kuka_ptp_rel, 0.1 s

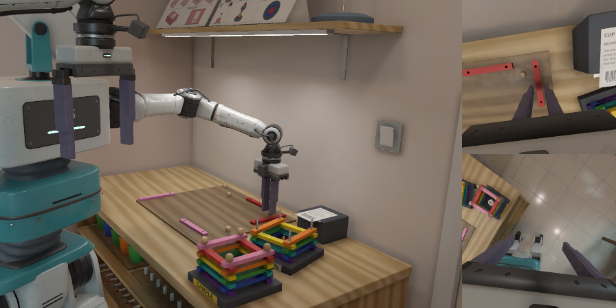R joints 137 31 -99 101 -47 98 -110, 356 -110 406, 0 0 -100, 0 -100 0, 128. L joints 65 87 -83 70 -85 72 45, 348 661 49, 0 0 -100, 90 -44 0, 27. Torso joints 385. Base. Camera 925 -667 572, -47 85 -23, 87 49 3

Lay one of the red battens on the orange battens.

L: PTP_REL {A1 -0.11, A2 -0.06, A3 -0.06, A4 -0.07, A5 0.05, A6 -0.16, A7 -0.02}
